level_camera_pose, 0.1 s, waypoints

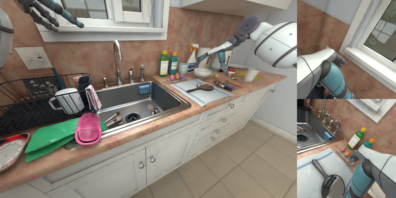R 412 190 669, 1 100 -1, -72 1 69, 119, tips 21 -31 142, 30 148 142, 6 148 143. L -339 -41 506, 28 55 79, 94 0 -33, 119, tips 21 13 152, 30 -130 154, 6 -130 154. Camera 330, 0 54 84, 100 0 0
R603548417501600499428501569119t500500500i500500500m500500500 L415490376528555579594500467119t500500500i500500500m500500500

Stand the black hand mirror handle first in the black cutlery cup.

R603552417501600499428501570119t501506503i500492505m500492505
